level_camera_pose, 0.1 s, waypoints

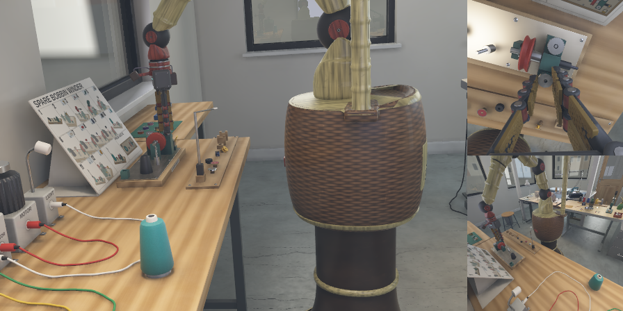R -238 359 1645, 0 100 1, -21 -1 98, 22. Base. Camera 471, -2 28 96, 100 7 0
R441590661500600501479499598022 B500500500

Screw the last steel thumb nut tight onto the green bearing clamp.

R441590661500600501502499600029 B500499500
